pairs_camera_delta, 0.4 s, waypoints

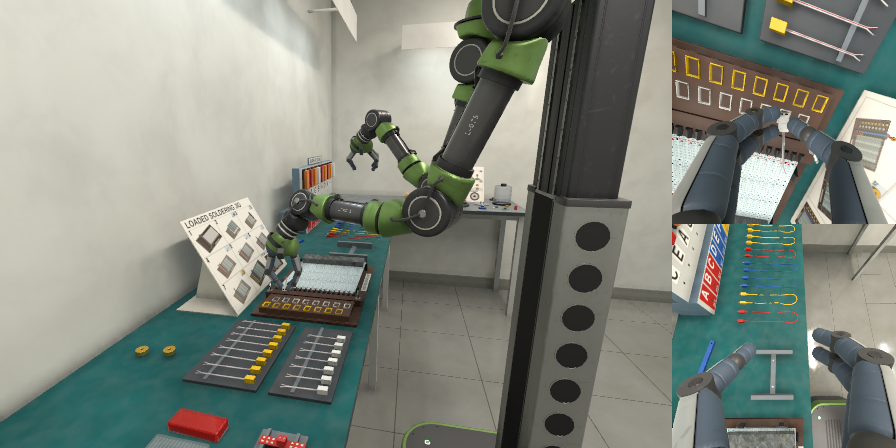R 116 -241 1459, 14 61 78, 99 -4 -15, 62, tips 0 -40 146, 12 39 146, -12 39 147. L -145 169 979, 1 97 23, -100 1 2, 7, tips 0 12 145, 12 -12 147, -12 -11 147. Base. Camera 481, 0 -97 -24

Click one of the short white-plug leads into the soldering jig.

R: position x=+0 y=+0 z=+0 grip=+1 thumb thumb_x=+0 thumb_y=+0 thumb_z=+0 index index_x=+0 index_y=+0 index_z=+0 middle middle_x=+0 middle_y=+0 middle_z=+0 | L: position x=-27 y=+22 z=+27 rotation rx=+0.8 ry=+12.5 rz=+3.7 grip=-7 thumb thumb_x=+0 thumb_y=-10 thumb_z=-4 index index_x=+0 index_y=+9 index_z=-3 middle middle_x=+0 middle_y=+8 middle_z=-3 | base forward=+0 left=+0 turn_left=+0.0
